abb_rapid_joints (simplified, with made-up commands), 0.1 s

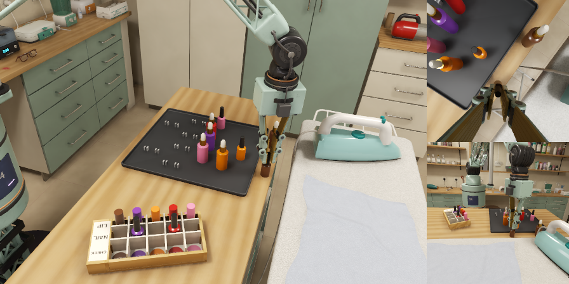R joints -19 51 83 0 46 -97, 884 299 82, 0 0 -100, 89 45 0, 15. Torso joints 148. Camera 956 -569 729, -22 78 -58, 95 30 4
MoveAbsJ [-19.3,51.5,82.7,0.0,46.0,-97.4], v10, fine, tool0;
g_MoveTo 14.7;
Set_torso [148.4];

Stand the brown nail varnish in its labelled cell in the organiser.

MoveAbsJ [-19.3,51.3,82.6,0.0,46.2,-97.4], v10, fine, tool0;
g_MoveTo 9.0;
